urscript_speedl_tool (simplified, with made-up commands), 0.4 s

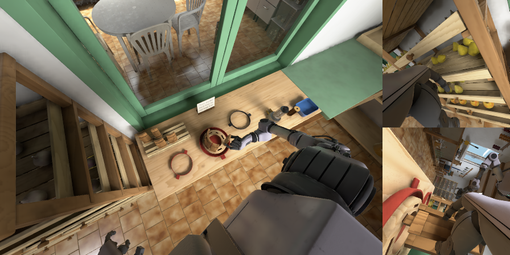R 233 800 231, -89 27 36, -40 -13 -91, 23, tips 14 20 124, 23 70 125, 5 45 63, -12 43 56, -28 40 51. L -308 692 -236, -16 98 7, 90 17 -39, 34, tips 15 -12 124, 23 -80 125, 5 -43 74, -11 -40 66, -27 -38 60. Base. Head -41 68. Camera 917, 0 93 37, 100 0 0

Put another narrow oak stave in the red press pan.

right: speedl(in_tool([0.009, -0.003, 0.003, 0.00, 0.00, 0.00]), a=5)
right: rq_move(234)
right: set_thumb([0.000, 0.000, 0.000])
right: set_index([0.000, 0.000, 0.000])
right: set_middle([0.000, 0.000, 0.000])
right: set_ring([0.000, 0.000, 0.000])
right: set_little([0.000, 0.000, 0.000])
left: speedl(in_tool([0.000, 0.000, 0.000, 0.00, 0.00, 0.00]), a=5)
left: rq_move(164)
left: set_thumb([0.000, 0.000, 0.000])
left: set_index([0.000, 0.000, 0.000])
left: set_middle([0.000, 0.000, 0.000])
left: set_ring([0.000, 0.000, 0.000])
left: set_little([0.000, 0.000, 0.000])
set_base([0.000, 0.000, 0.000])
set_head([0.00, 0.00])
